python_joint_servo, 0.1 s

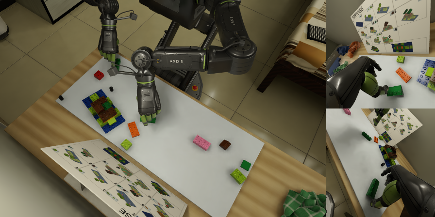R joints 84 45 -97 137 43 -69 70, 369 -68 60, 1 1 -100, 86 52 1, 56, tips 15 -2 124, 15 95 125, 6 44 74, -10 40 66, -22 39 59. L joints 99 41 -102 103 59 -93 107, 534 231 114, 0 1 -100, -72 -70 -1, 32, tips 15 -14 124, 15 -79 125, 7 -44 74, -10 -40 66, -22 -39 60. Torso joints 314. Base. Camera 808 480 877, -39 -25 -89, -58 81 3
right.servo_j([1.465, 0.779, -1.701, 2.383, 0.755, -1.205, 1.218])
right.gripper.move(0.056)
right.move_thumb(0.015, -0.002, 0.124)
right.move_index(0.015, 0.095, 0.125)
right.move_middle(0.006, 0.044, 0.074)
right.move_ring(-0.010, 0.040, 0.066)
right.move_little(-0.022, 0.039, 0.059)
left.servo_j([1.723, 0.719, -1.778, 1.806, 1.031, -1.631, 1.860])
left.gripper.move(0.032)
left.move_thumb(0.015, -0.014, 0.124)
left.move_index(0.015, -0.079, 0.125)
left.move_middle(0.007, -0.044, 0.074)
left.move_ring(-0.010, -0.040, 0.066)
left.move_little(-0.022, -0.039, 0.060)
torso.move(0.314)
base.move(0.000, 0.000, 0.000)

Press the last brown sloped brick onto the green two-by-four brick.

right.servo_j([1.465, 0.778, -1.701, 2.383, 0.756, -1.206, 1.218])
right.move_index(0.014, 0.095, 0.125)
right.move_little(-0.021, 0.039, 0.059)
left.servo_j([1.728, 0.936, -1.786, 1.934, 0.977, -1.505, 1.664])
left.move_thumb(0.015, -0.015, 0.124)
left.move_ring(-0.010, -0.040, 0.065)
left.move_little(-0.021, -0.039, 0.059)
